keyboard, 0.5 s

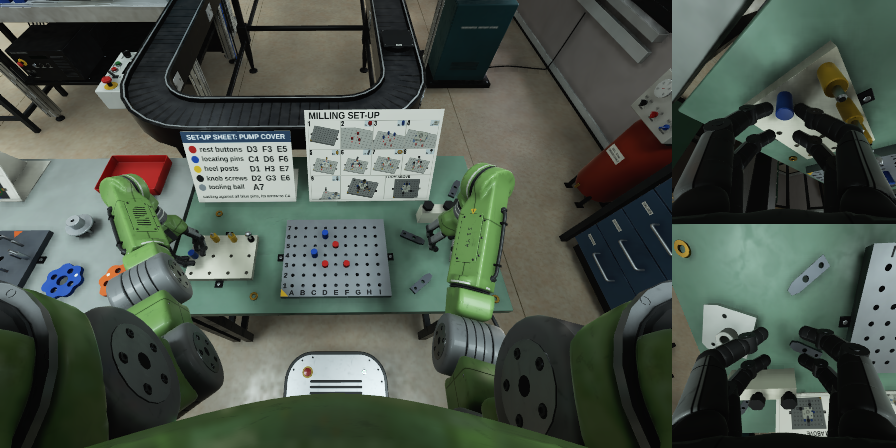R 299 688 339, 0 100 0, -100 0 0, 34, tips 18 -25 146, 18 25 147, -18 25 147, -18 -25 147. L -422 757 330, 27 94 -22, 63 0 78, 23, tips 18 18 147, 18 -20 147, -18 -18 147, -18 19 147. Base. Head 0 60. Camera 810, 0 87 50, 100 0 0

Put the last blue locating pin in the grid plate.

L> x7 thumb 0 -1 0 index 0 1 0 middle 0 9 0 ring 0 -8 0
